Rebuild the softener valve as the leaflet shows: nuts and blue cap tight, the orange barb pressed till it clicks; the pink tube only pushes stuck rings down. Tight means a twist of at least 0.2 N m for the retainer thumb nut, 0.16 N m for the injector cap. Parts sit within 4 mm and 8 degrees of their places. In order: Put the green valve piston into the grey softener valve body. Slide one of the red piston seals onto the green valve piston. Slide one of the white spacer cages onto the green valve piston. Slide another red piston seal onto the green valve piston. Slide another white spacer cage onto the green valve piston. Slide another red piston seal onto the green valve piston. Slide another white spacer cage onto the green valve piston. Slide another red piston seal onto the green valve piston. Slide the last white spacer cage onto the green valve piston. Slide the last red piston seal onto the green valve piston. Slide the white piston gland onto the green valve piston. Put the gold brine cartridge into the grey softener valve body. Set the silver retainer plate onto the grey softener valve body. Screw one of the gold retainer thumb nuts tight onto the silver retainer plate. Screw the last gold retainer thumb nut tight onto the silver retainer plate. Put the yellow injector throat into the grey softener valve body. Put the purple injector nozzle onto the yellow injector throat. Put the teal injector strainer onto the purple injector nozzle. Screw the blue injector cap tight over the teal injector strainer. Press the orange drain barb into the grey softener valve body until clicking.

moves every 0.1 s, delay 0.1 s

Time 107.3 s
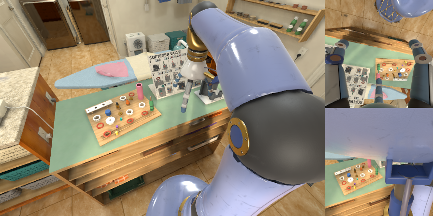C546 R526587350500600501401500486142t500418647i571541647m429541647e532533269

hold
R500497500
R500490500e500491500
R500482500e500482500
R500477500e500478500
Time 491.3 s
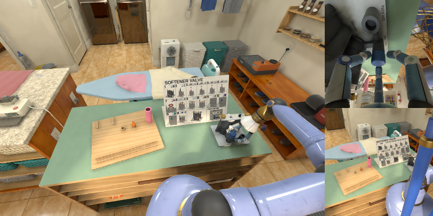C546 R600667358459591502449479417042t500471647i525515647m475514647e615599277

R500500500
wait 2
Rt500505500i496497500m505497500
Rt500506500i495497500
Rt500506500m505497500
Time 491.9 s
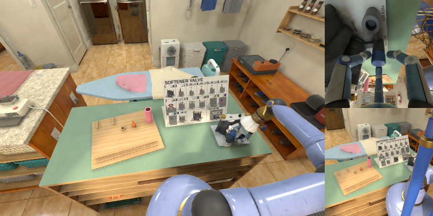C546 R601667358460591502449480417038t500473647i524514647m477513647e615599277

Rt500501500i495497500m506497500
Ri495497499m501499499
Rt500505498i496497498m505497497
Rt500515494i485491492m516490491
Rt500521491i479488488m523487487
R500499500500506500500
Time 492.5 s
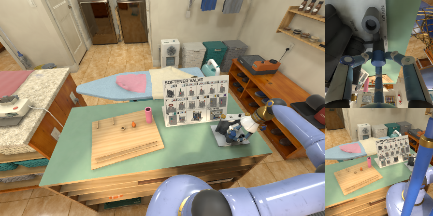C546 R601668358460592502449480417031t500476647i520511646m479512647e615598277

R499499499500521500500t500518492
R499499498500534501500m521487488
R498499497500539501500t500520491i477486486m523484486e498484470
R498499497500533501500t500522489i474485484m526483484
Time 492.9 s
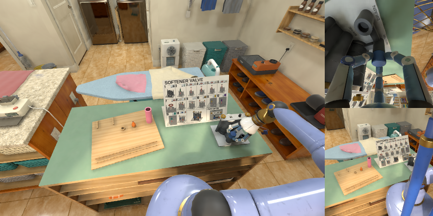C546 R600668358463592516423480439029t500477647i520512646m481512646e615593267

R499499498500518501500t500524487i472483481m528482481
R499499499500506501500i472484482
hold
hold
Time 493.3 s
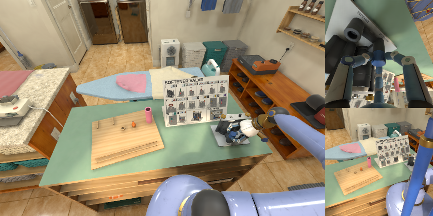C546 R600668358468592524411480459029t500477646i519511646m481511646e614590264

R498499499500515501500
R497499498500530501500
R497499498500536501500
R497499498500534501500
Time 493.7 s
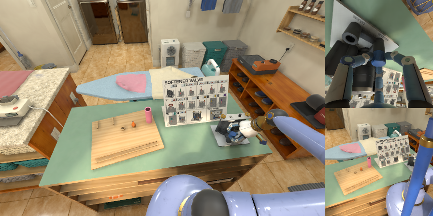C546 R600668358476592532403480486029t500477646i519511646m481511646e610581261

R497499498500522501500
hold
hold
hold
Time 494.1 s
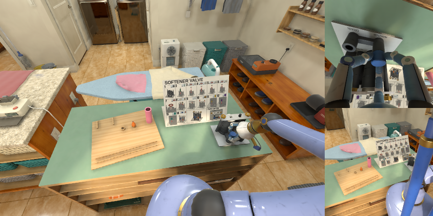C546 R600668358485592537403480512029t500477646i519511646m481511646e607574262

R497499499500515501500
R496500498500531501500e473462515
R495501498500537500500m527482482e461452527
R496501498500535501500e456456534
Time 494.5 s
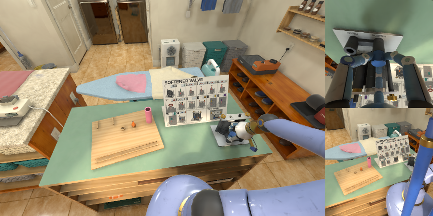C546 R600668358497592540410480539029t500477646i519511646m481511646e597561268

R496500499500522501500
R497499499t500524488i475483483m529482480
hold
hold
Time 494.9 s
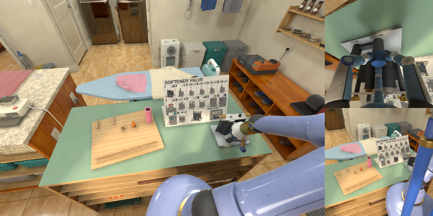C546 R600667358507591540423479561029t500477646i518512646m480511647e589554274

R497501498499513501500
R497501498499525501500
R496501499499529500500
R497501499499528500500
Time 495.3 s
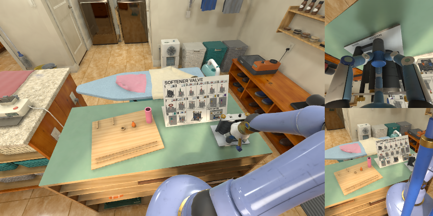C546 R600667358516592537439479577029t500477646i518511646m480511647e577548285

R497500499500518500500
R498500498500507500500
R498501498
Rm527479480
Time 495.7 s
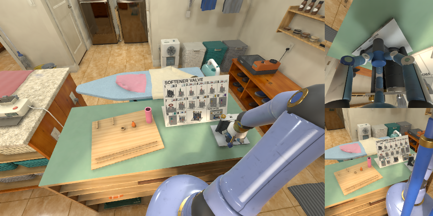C546 R600667358523591533457479588029t500478646i519510646m481513647e570546289

hold
R498501498500503500500
R498501498500512500500e491499509
R498501499499520500500m527478480
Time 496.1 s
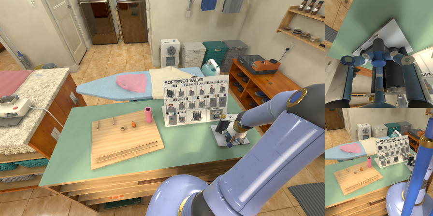C546 R600667359524591533460479589029t500478646i519510646m481513647e569546291

R498500499499516500500
Ri472486484m526476480
R498501498500502500500
hold
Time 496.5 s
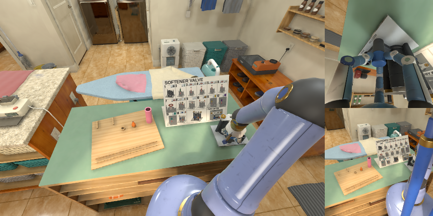C546 R600667359529592528475479595029t500478646i520510646m482513647e567546293

hold
Rt500518492i478490489m522484486
Rt500506498i492496497m507493497
Rt500499500i501500500m499500500
Rt500499500i501500500m499500500
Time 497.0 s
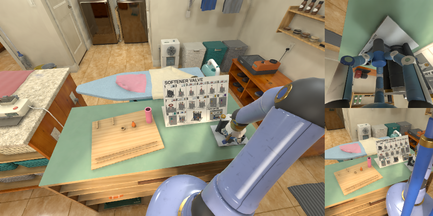C546 R600667359529592528476479595030t500477646i520510646m481514647e567546294

Rt500498500i502500500m499500499
Rt500498500i502501500m500499499
Rt500495500i504502500m497501499
Ri504503500m496500499
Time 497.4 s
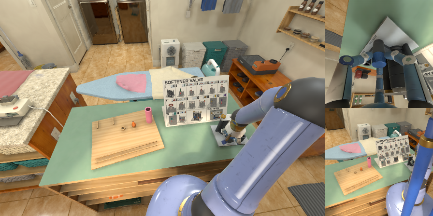C546 R600668358529592527476479595037t500474646i522511646m477516647e566546294

Rm496499499
hold
R500497500m500499500
R500484500
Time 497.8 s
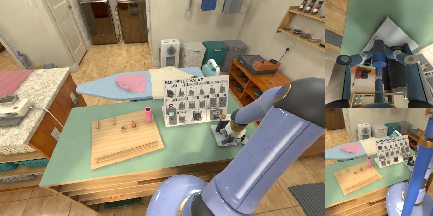C546 R600667358529592527476479595043t500471646i525514646m474515646e566545293

R499470501i500501500
R493464502
R484466504
R470471507499500500500
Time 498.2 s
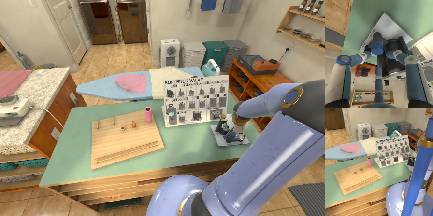C546 R597655359529592527476479595042t500471646i525514646m474515646e564542287

R457476509498500501500
R446483512498500502500
R439488513497500503500
R437493514496500504500
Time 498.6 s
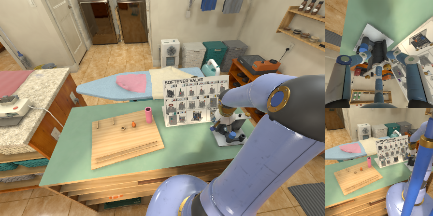C546 R574645363527593525477481595042t500471646i525515646m474515646e552537284

R436497514496500505500e496504515
R435499514496500505500e500506520
R435499514495500505500
R436499514495499505500
